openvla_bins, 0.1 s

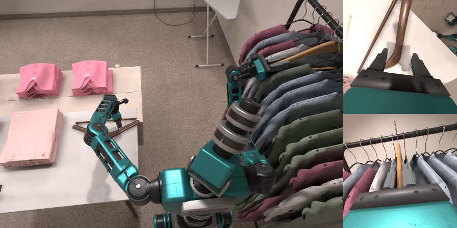R 465 -214 911, 97 -21 -14, 9 80 -59, 18. L -329 47 1341, -2 57 82, 53 71 -47, 65. Camera 1253, 2 -57 -82

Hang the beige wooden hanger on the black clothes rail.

132 130 132 128 127 129 0 128 128 128 128 128 128 175
